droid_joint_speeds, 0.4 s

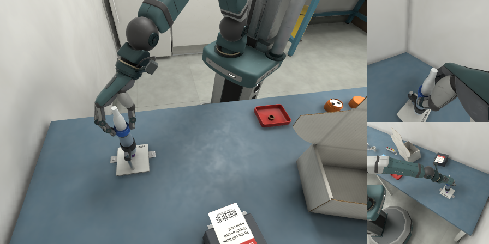R joints -9 24 93 20 40, 700 139 161, 15 42 -90, 93 -37 -1, 33, tips 15 22 124, 22 69 125, 4 71 125. Torso joints 487. Base. Camera 794 479 576, -43 -46 -78, -74 68 0

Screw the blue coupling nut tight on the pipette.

[0.01, -0.13, 0.51, -0.86, 0.79, 0.79, 0.002, -0.004, 0.000, -0.001, 0.003, 0.001, 0.000, -0.001, 0.002, 0.000, 0.000, 0.000, 0.000]
